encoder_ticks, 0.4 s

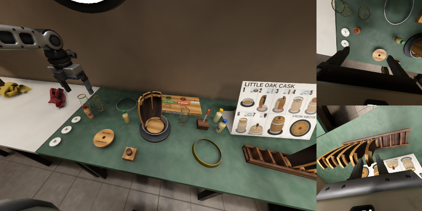R joints 106 84 -106 91 -100 93 -167, 385 -543 226, -3 -21 -98, 10 97 -21, 36. L joints -48 123 31 78 117 -75 7, 470 450 253, 0 0 -100, 0 -100 0, 110. Torso joints 469. Base. Camera 121 13 546, 72 12 -69, 16 -99 0
3256,2999,836,3086,908,3102,150,36,1507,3453,2403,2939,3375,1193,2123,110,469,0,0,2048

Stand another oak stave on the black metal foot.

3225,3000,824,3076,903,3056,149,36,1507,3453,2403,2939,3375,1193,2124,110,469,0,0,2048
